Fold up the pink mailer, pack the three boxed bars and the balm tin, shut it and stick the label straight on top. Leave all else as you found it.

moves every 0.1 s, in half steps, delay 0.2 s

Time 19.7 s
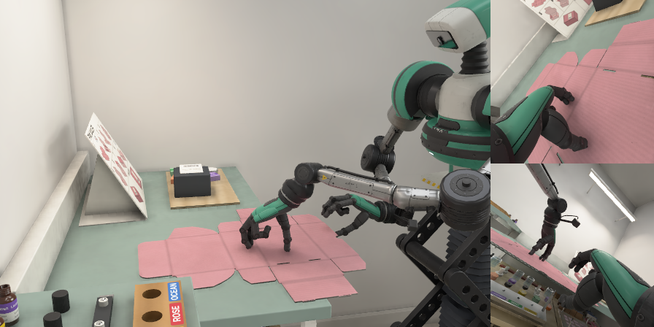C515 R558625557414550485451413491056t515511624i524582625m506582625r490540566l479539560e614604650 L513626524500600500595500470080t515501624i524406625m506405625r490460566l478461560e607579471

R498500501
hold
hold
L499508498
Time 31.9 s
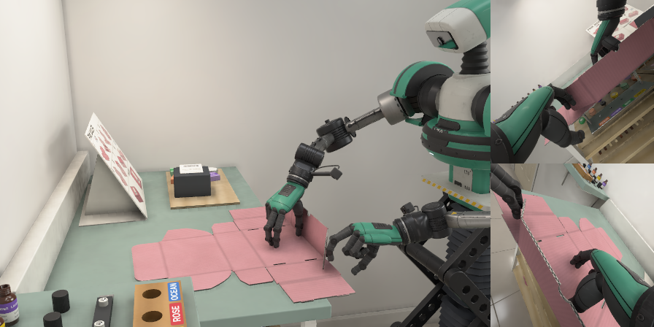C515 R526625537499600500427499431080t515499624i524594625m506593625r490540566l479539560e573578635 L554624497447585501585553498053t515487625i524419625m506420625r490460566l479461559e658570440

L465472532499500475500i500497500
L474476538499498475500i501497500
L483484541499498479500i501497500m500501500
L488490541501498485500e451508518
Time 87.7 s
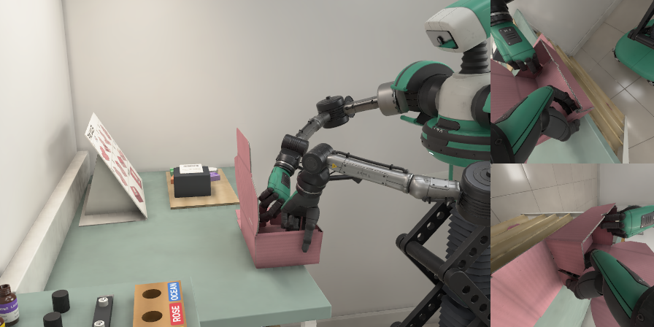C515 R510619560431572504521525405000t516543623i522557625m506555624r490543556l478542551e575562654 L532619506489593465518467407011t516463622i523438624m506437623r490459561l478460555e611572461

Lt501487496i499509498m500504499r500499499
Lt501486495
Lt501485494i499510497m499504499l501499499
Lt501483494i499511497m499505499r500500499
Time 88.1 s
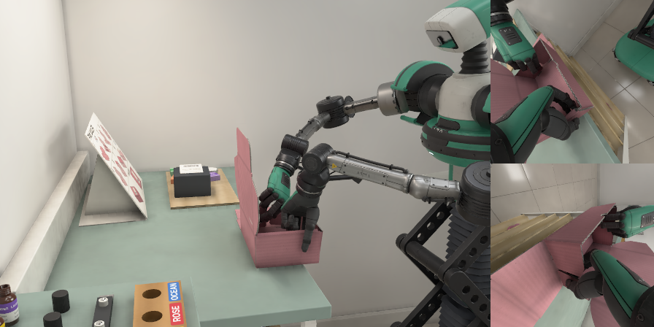C515 R510619561431572504521525405000t516543623i522558625m506555624r490543556l478542551e575562654 L532619505489593465518467407007t516462622i523440624m506440622r490459560l478460555e611572461

Lt501482493i499511496m499506498
Lt501480492i498512496m500506498r500500499l500500499
Lt502478491i498513495m500508497
Lt502477490
Rt502520490m500498500 Lt502476490i498514495m500509496r500500499
Lt502475489i497515495m500510496
Lt502474488i497515494m499510495r500499499
Lt502473487i497516494m499511495l500500499
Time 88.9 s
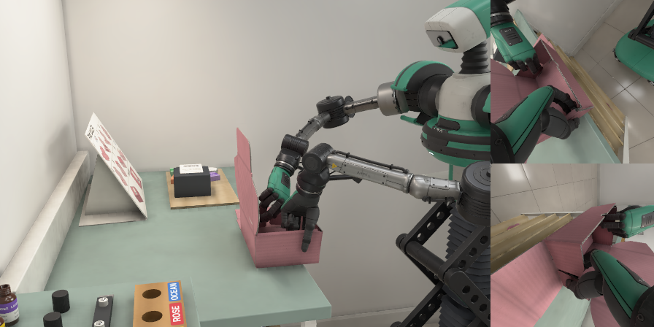C515 R510619561431572504521525405000t516543623i522558625m506555625r490543556l478542551e575562654 L532618506489593465518468407005t516462623i524441625m506441623r490458558l478459553e611572461

Lt502472486i497516493
R503504501t503527485i498483492m500493497 L502502499t503471485m500512494r500500499l500499499
R510502503t505535478i497478489m499488494 L507502502
R518502504t505536477 L513502501t503469484i498518492m499513493
R523502504502502499500t505537476i496477489m499488494 L518500502
R518500504t502524488i498485494m500493497 L518500502497502499500t504468483i497518492m499514493r500499499
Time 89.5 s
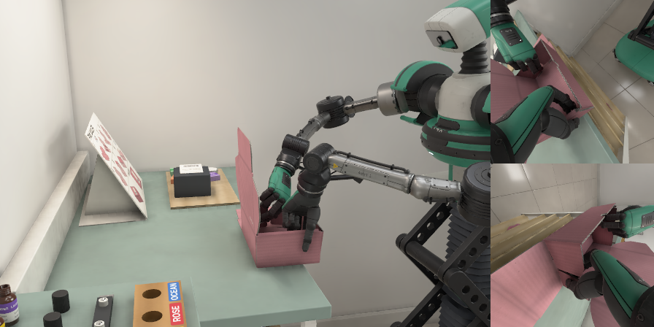C515 R511619561431572504521525405000t517544622i523557625m506554625r490543556l478542551e575562654 L533618506489593466518468407005t516461623i523441625m507441623r490458557l478459552e611572461

Rt500504498i500497499m500499499 Lt504467482l501500499
R503502501t500499500i500501500m500501500 Lt504466481i495519492m500515492
Rt500499500i500502500m500502500
Rt500499500i500502500m500502500
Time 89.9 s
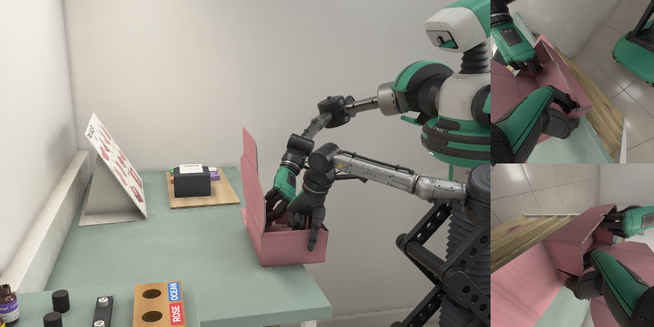C515 R514619561431572504520525405000t517542623i523558625m506555625r490543556l478542551e576563656 L536618506488593465517467407005t516461623i524441625m506441623r490457557l478458551e613572459

Rt500499500i500503500m500503500
Rt500491500i500508500m500508500r500499502l500499502
Rt499489501i500507500m500508501r500499504l500499503
Ri500503500r500497505l501498506
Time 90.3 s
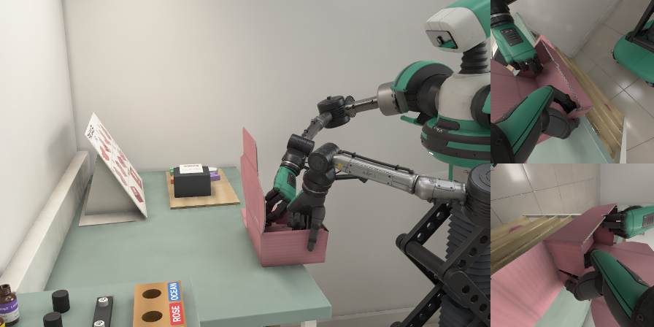C515 R514620561431572505520526405005t516540623i523561625m506558625r490543556l478542551e576563656 L536618506488593466517468407005t516461623i523441625m507441623r490457556l479458551e613572459

Rt499495501m500503500r500499506l500499504
R509484501r500500504
R529448502i501499500r500500504l500500502
R543422505497502499500t500497500i501502500m500502500r500500502
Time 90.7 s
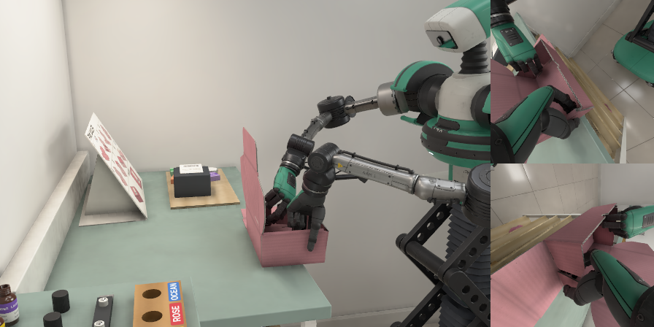C515 R514620561431572505520526406021t515529624i523566625m506565625r490540562l478540556e576563656 L536618506488593466517468407005t516461623i523442625m507441623r490457556l479458551e613572459

R545426506493506494500r500500502
R538448509489512487500t500495500i500504500m500504500l500500501
R525470510484518480500t500495500i500504500m500505500r500500501
R514486510481520477500i500504500l501500501
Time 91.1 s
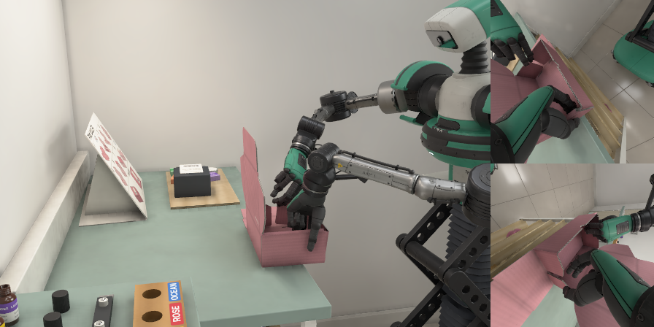C515 R523606563433574504518522404026t515527624i524567625m506567625r490541565l478540558e579558660 L536618506488593466517468407005t516461623i523442625m507441623r490457556l479458551e613572459

R509492512480522475500t500494500i500506500m500506500
R508492514478522476500t500497500i500504500m500503500
R506492517478522476500t500493500i500507500m500507500l500499501
R506494521478522476500t500497500i500503500m500503500 Lm498516491r500500499
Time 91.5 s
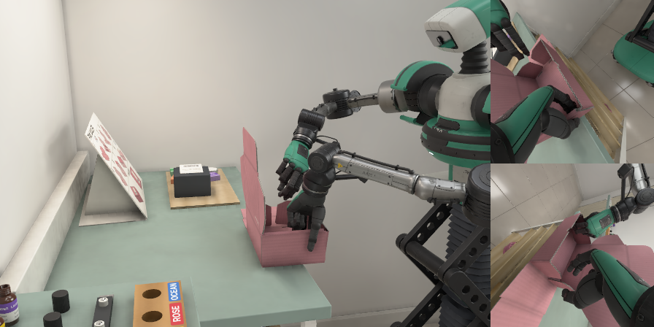C515 R526603565448586502504504400039t515520624i524574625m506574625r490540566l479540559e582557665 L536618506488593466517468407005t516461623i523442625m507441623r490457556l479458551e613572459

R502494523478522476500t500492500i500507500m500507500
R501496525479522478500t500497500i500502500m500502500
R500496528481522477500t500492500i500507500m500507500
R501496530478520476500t500497500i500502500m500502500
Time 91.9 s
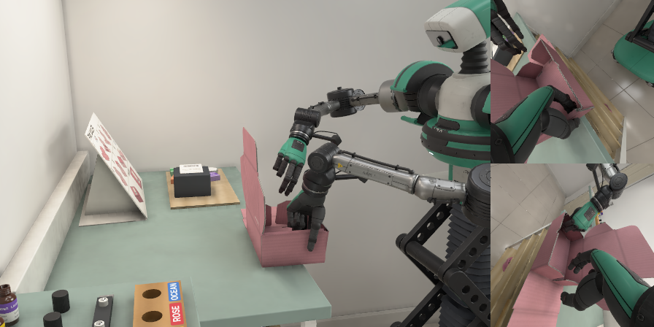C515 R528602569462592496489491401050t515515624i524580625m506580625r490540566l479539560e586557669 L536618506488593466517468407005t516462623i523442625m509441623r490457556l479458551e613572459

R501498532478522476500t500493500i500507500m500507500
R501498536479522478500t500498500i500502500m500502500
R501498538481522477500t500493500i500507500m500507500
R504502544479518478500t500497500i500503500m500503500
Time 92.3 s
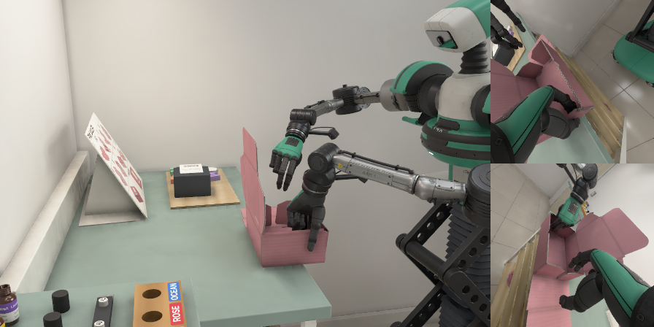C515 R529601576478596484469478408063t515508624i524586626m506586625r490540566l479539560e593554675 L536618506488593466517468407005t516462623i523442625m509441623r490457556l479459551e613572459

R506508555476508488500t500492500i500508500m500508500 Lm496517490
R507518570473498497500t500497500i500503500m500503500
R505530581476494505500t500492500i500507500m500507500
R503534582479492508500t500498500i500502500m500502500 Lt505466482m501516492
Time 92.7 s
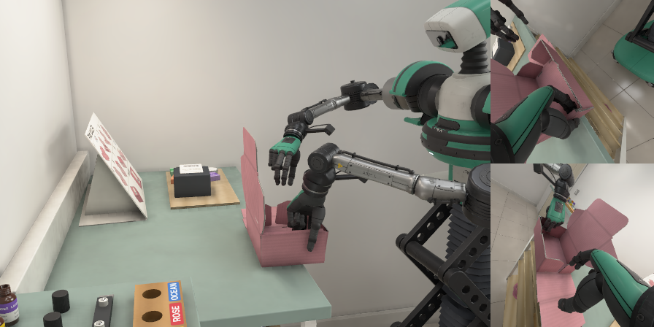C515 R530602585486595472460469414075t515502624i524592626m506592625r490540566l479539560e600552680 L536618506488593466517468407005t515462623i523442625m506441622r490457556l479459551e613572459

R501528559487492505500t500494500i500505500m500506500
R499516532493496503500
R499508515494498502500
R500508513496498501500
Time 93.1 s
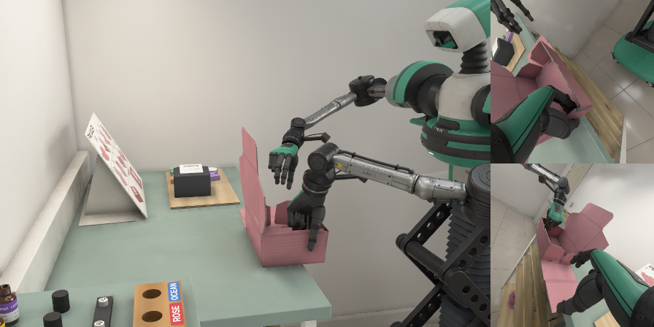C515 R530608599484590459465456417086t515496625i524597626m507597625r490540566l479539560e609548684 L536618506488593466517468407005t516462623i523442625m508442622r490457556l479459551e613572459

R501508515498498501500 Li497518492m497516491
R499508515496498501500
R499508515496498501500
R500510513496498501500 Lm495517490
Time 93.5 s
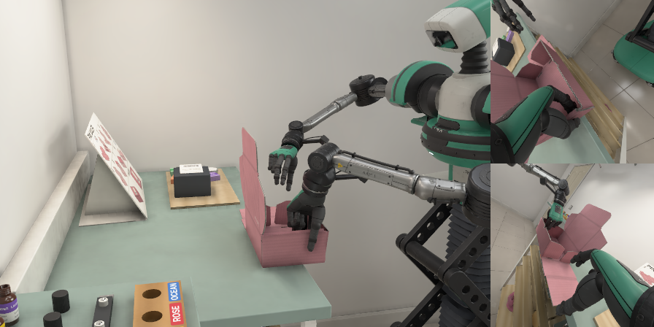C515 R530610602484589457466454418089t515494624i524598626m507599625r490540566l479539560e610548685 L536618506488593466517468407005t517462623i524442625m510442622r490457556l479459551e613572459

R501510515496498501500
R499508513496498501500
R500508511497496503500e502512499 Lm500515492e496496501
R500508511e506520500
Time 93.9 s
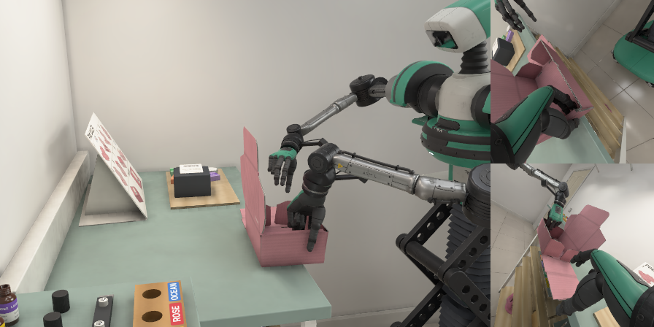C515 R530612605483587453468450419089t515494624i524598626m507599625r490540566l479539560e610548685 L536618506489593466517468407005t515462623i523442625m504442622r490457556l479459551e613572459

R501518521496496501500i499501500e511528500
R495540544487494505500e513560495 Lm504513494
R489568568478490508500e514604482
R484588572474488510500e510640458
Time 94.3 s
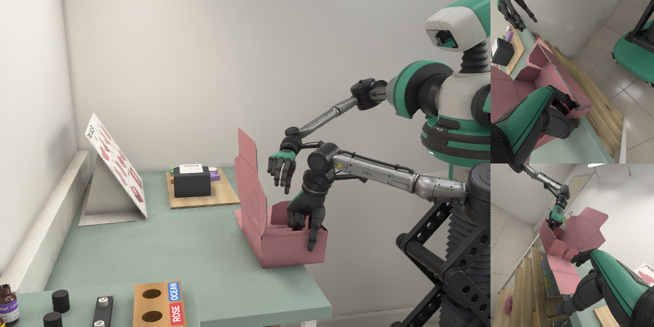C515 R530615609483585451471448420090t515494624i524599626m507599625r490540566l479539560e611551685 L536618506489593466516468407004t516462623i523442625m500443621r490457556l479459551e613572459

R483598556477488507500e496648433 Lt502466482m502513493
R488600526482490504500e484630418 L500502500
R496594500488494502500e479600420
R498564490e483556444
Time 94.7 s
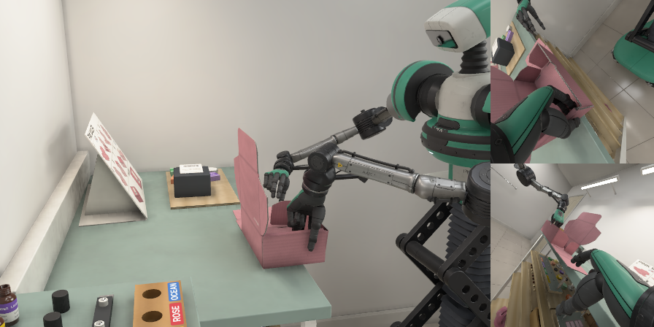C515 R527633621483574435481433429090t515494624i523600626m506599625r490540566l479539560e613577677 L536618506488593465517467407004t517462623i524441625m504443622r490457556l479459551e613572459

R499530492498498501500e488522473
R499508496
Lt500466481i496519491m501514492
R500500500502500499500
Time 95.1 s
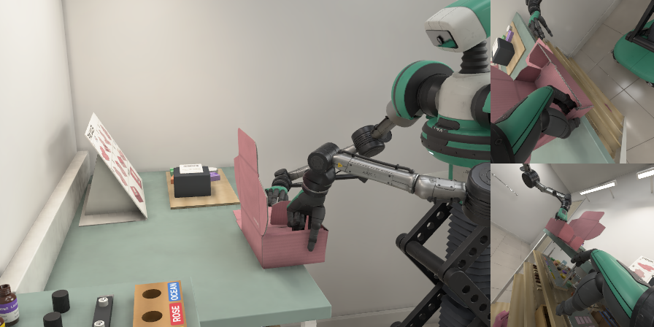C515 R527644620484571431483429431090t515494624i523599626m506599625r490540566l479539560e609591665 L536618506488593465517468407004t517462623i524441625m504443622r490457556l479459551e613572459

R500498500
hold
L501502497
R500500494 L508502493497502499500
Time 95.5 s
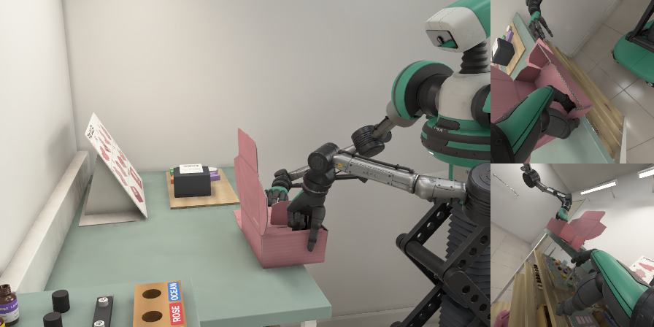C515 R527644620484571432483430431090t515494624i523599626m506599625r490540566l479539560e609591665 L536618506488593466517468407005t516462623i522442625m509442622r490457556l479459551e613572459

R500500487 L516502485497506499500
R501498485 L521502481497508499500
R501498487 L522502483498506501500
L515502490499504498500
